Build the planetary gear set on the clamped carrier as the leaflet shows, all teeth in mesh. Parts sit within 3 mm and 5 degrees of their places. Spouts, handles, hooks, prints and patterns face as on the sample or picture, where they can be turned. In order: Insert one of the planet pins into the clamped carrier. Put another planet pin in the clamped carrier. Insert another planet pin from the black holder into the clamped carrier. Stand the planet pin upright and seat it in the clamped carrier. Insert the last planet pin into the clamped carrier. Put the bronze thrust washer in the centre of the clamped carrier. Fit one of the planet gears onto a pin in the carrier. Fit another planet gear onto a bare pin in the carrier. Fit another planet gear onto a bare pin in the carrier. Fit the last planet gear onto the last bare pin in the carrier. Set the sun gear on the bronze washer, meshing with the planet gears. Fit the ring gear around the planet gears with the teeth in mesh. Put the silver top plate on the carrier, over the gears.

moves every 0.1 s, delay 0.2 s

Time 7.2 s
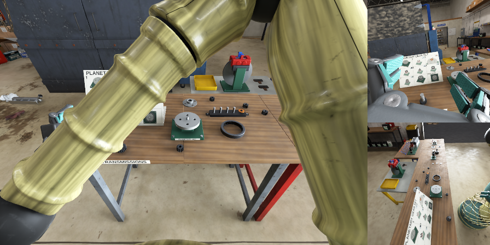C540 R441567328504507600590543494112e527497318

hold
B505500500
B518500500
B529500500
B531500500
B522500500
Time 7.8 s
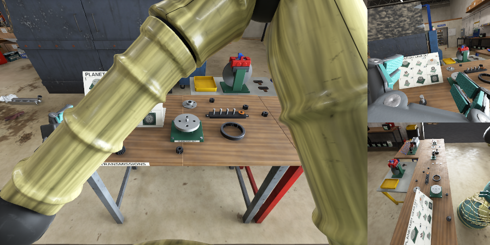C540 R441567327504507600590543494112e527497318

hold
hold
hold
hold
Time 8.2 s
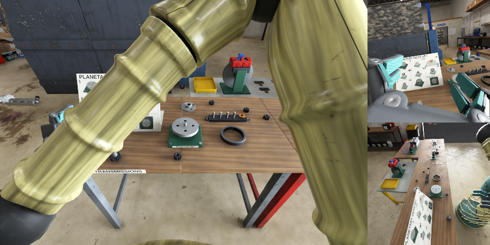C540 R441567328504507600590543494112e528497318

R504502506e502490492
R509503509500500500460e505482485
R517505517499500499460e517487493
R525509527497500499460e531497504
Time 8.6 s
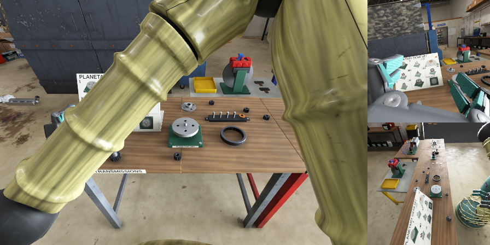C540 R443568330504507600590543494111e528493314

R532512535494499498460e543502510
R535513536492499497477e550504510
R534513536490499496500e554506509
R534514537488499495500e558508507
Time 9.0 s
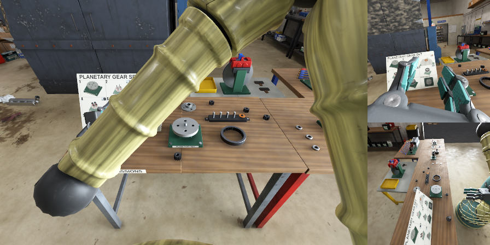C540 R455573343503514599592539492049e545493317

R534514538487498495500e559509504
R535513537486498495500e559510501
R534513536486498495500e557511499
R534513536486497496500e554512497
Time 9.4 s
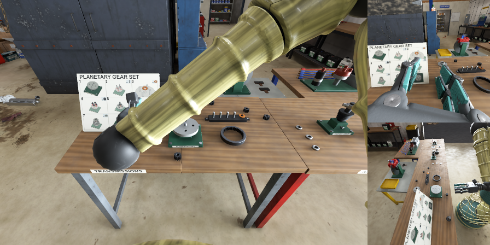C540 R470579360503532595595530487050e570496319

R534514537486497496500
R534513537486496495500
R534513536486496495500
R534513536487496496500
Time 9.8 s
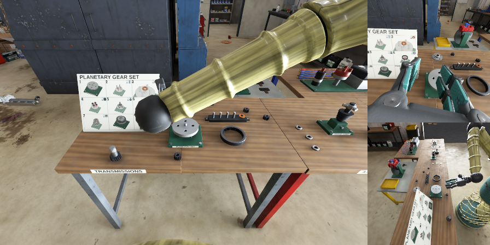C540 R485585377502551586597520486050e592502317

R534513537487496496500
R534512537486495496500
R534513536486495496500
R533513536487495496500
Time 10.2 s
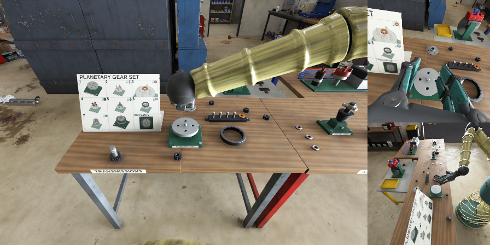C540 R501591393500568573599511490050e607508315

R533513537487495497500
R534513537487495497500
R534513536487495497500
R534513536487494497500e509524509
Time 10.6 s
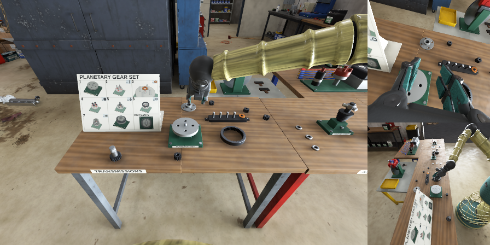C540 R514596408499580560600505495050e613513315

R533515536489495498500e507527511
R533517536491496498500e504526512
R532518535493496498500
R529519533495497499500
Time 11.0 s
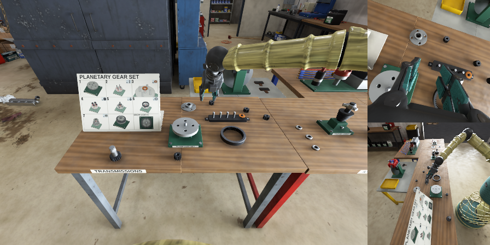C540 R531603426498591542600501503050e617526320

R522521525
R514520515500500499500
R506515506
R501510502
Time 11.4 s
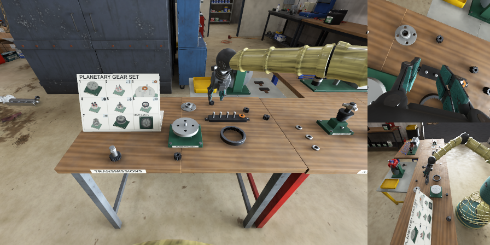C540 R541612437498593537600500505050e617535324

R500506500
R500503500500500500500
hold
R499500499
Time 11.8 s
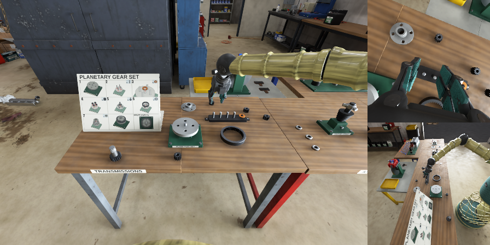C540 R541616437498593538600500505050e617536325

hold
R500500500
R500501500500500500477
R499505500
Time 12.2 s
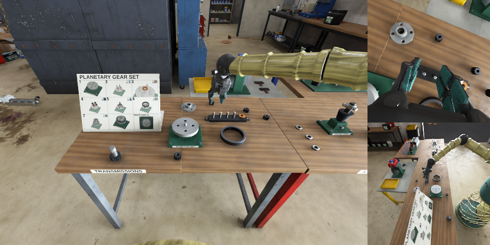C540 R541616437498593538600500505050e617536325

R499511500
R498521500
R497531499
R497534499
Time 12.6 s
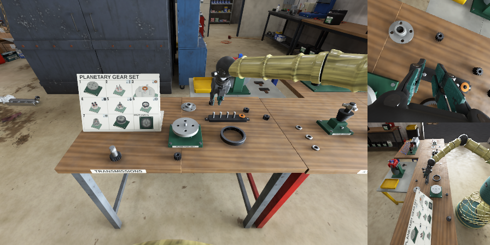C540 R541619437498593538600500505027e617538325

R498532500
R499525499
R499516500
R499509499
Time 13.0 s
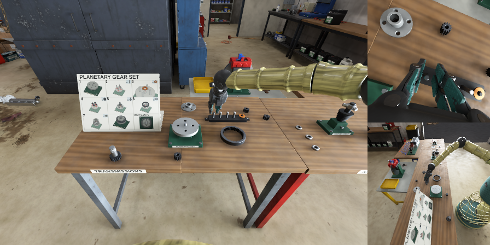C540 R540635437498593538600500505027e616545328

R499505500
R500502500
hold
R500499500500500500474
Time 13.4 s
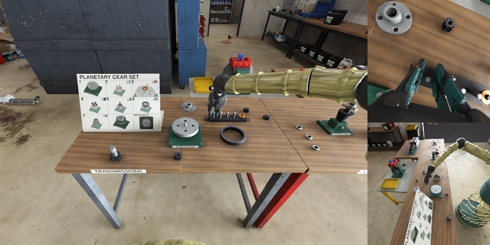C540 R540638437498593538600500505027e616546329

hold
hold
hold
hold
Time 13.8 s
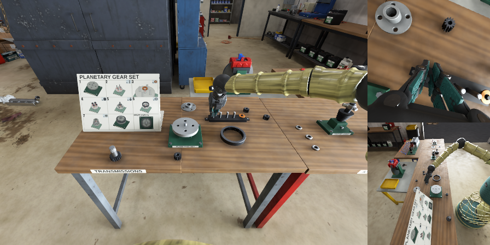C540 R540638437498593538600500505011e616546329

hold
R500495500
R499488499
R494477496500499500500
R487470492
R477469485500497500500
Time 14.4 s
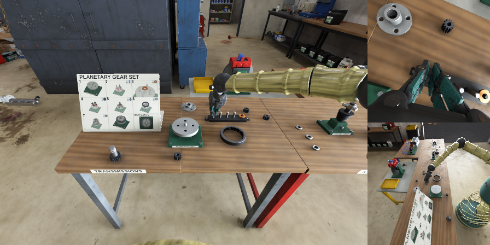C540 R540634437498593538600500505011e616543328

R467473480500494500500
R462478477499493500500
R461480476499493500500
R460482475500493500500
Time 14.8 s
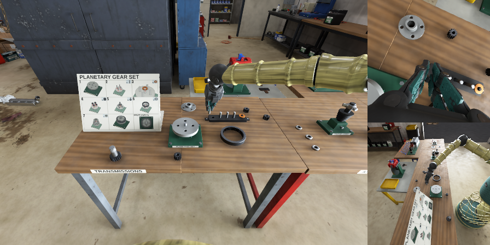C540 R528621430496592538599500512011e613535327

R459484475500493500500
R459489475500494500500e488493503
R462493476500494500500e487495504
R470501481
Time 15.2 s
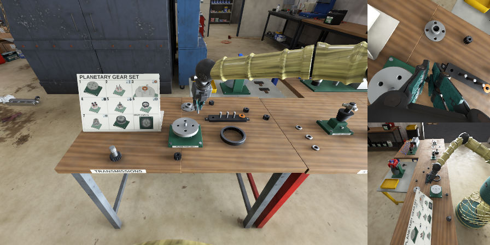C540 R511614419492593537598500522011e608530328

R479506487500498501500
R489510493
R496509498
R500506500
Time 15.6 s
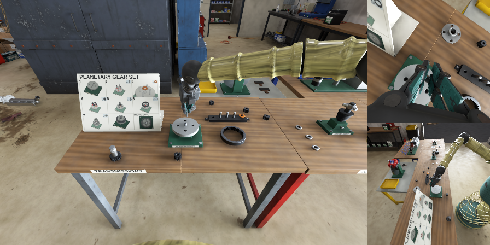C540 R499615411490592537596500527011e604529329

R500503500
hold
hold
R500500500
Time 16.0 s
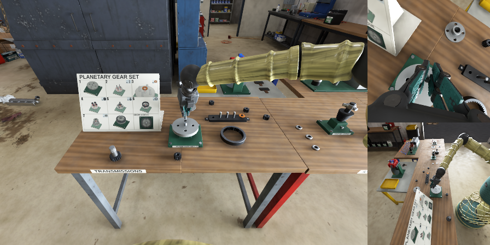C540 R499618411490592537596500527011e603530330

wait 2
R499502501
R499504501
R499507501
R500509500
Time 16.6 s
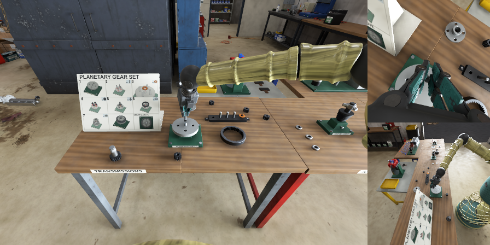C540 R498618412490592537596500527011e603530330

R500512500
R500516500
R500521501
R499523503
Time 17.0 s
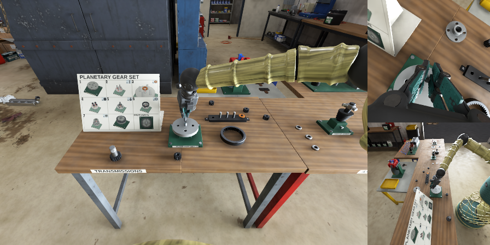C540 R498621412490592537596500527011e603532332

R499520504
hold
hold
hold
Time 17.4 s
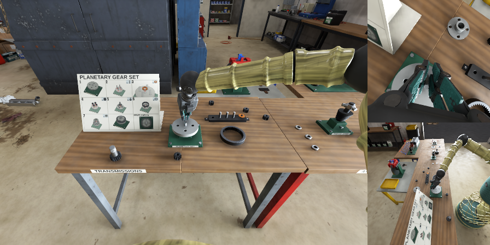C540 R498624412490593536596500527011e602533332

R499506502
R499504502500500500500
R499501502
R499499502
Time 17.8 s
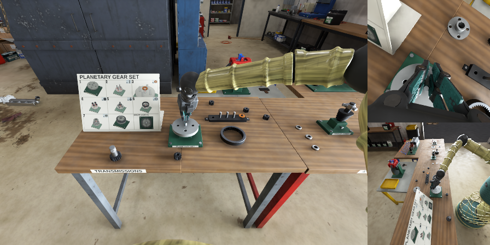C540 R498624412490593536596500527011e602533332

hold
R499498502
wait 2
R499499501498500499500
R500500501495500498500
R499501502492500498500
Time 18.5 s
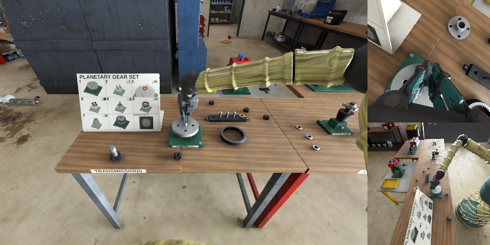C540 R498624411491593534596500527011e602533332

R499501503490500497500
R499501503489500497500
R498501503490500497500
R498501503492499497500
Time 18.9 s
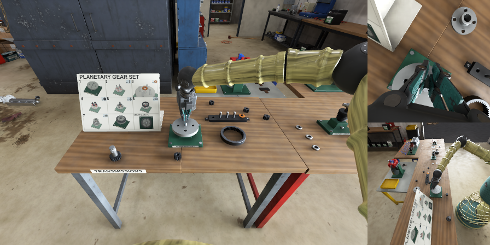C540 R498625412494597522596500527011e598535334

R499502502494500498500
R500502501497500499500
hold
hold
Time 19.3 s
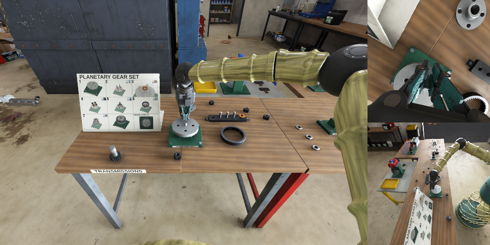C540 R498625413498599510596500527011e593538337

R500500501498500499500
R499498501496500499500
R499499501495500498500
R500500501494500498500
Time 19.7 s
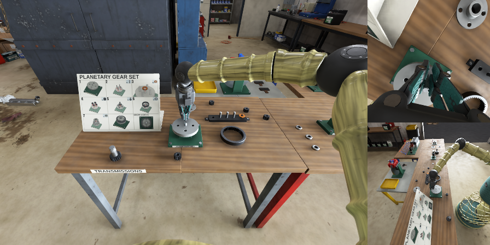C540 R498625413498600507596500527011e592539337

R499500501495500499500
hold
hold
hold
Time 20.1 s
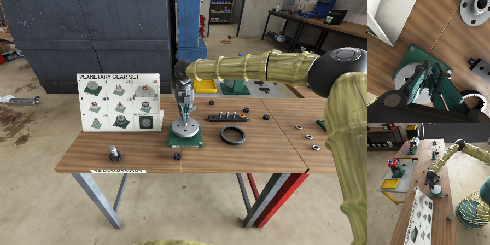C540 R498625414500600500596500527011e589540339

hold
R500500500498500499500
R501501499495500499500
hold
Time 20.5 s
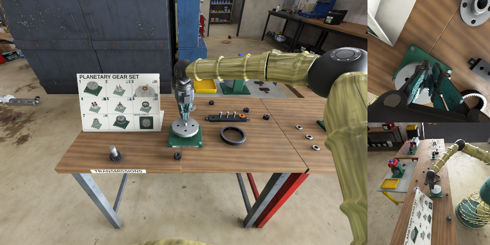C540 R498625414501600499596499527011e588540339

R500502500
hold
hold
hold
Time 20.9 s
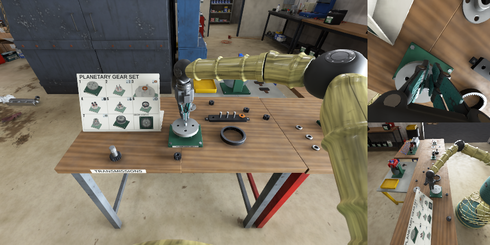C540 R498625414501600496596500527011e587542340

R500502500
R500503500
R500504500
R500506500
hold
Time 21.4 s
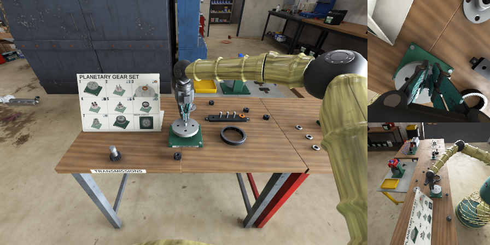C540 R498626414501600496596500527011e587542340

hold
R501505500500503500500
R501503500500506500500
R501502500500509500500
R502502500501511500500
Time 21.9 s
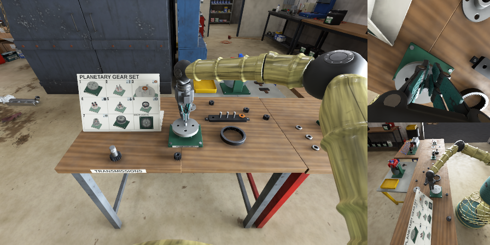C540 R498626414501600496597500523011e587542340

R502502500501511500500
R502503500500511499500
R502504500500509499500
R501504500500506500500
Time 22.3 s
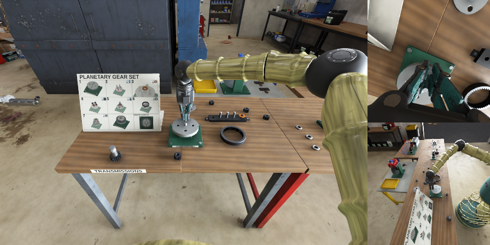C540 R499626414500600496600500509011e588541340

hold
R500504500
hold
hold
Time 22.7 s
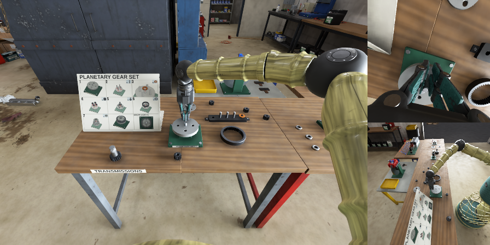C540 R499626414500600495600500502011e588541340

R500502500
R500500500501500500513
hold
hold
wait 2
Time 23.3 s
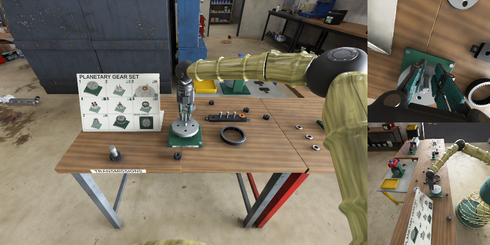C540 R499626414500600496600500502024e588540339

hold
R500499500
R500495500
R500488500
R499474500
R499462499501500500476
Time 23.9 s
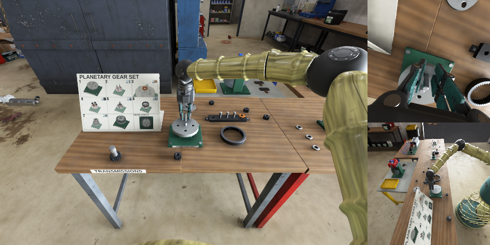C540 R499624414500600496600500502024e588539339

R500462498506500500500
R500470498510500500500
R499490497510500500500
R498509497509500500500
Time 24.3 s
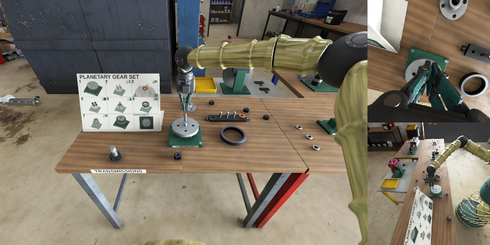C540 R499609413500600505600500502000e590529335

R499517498506500500500
R500516499
R500514499
R500513500
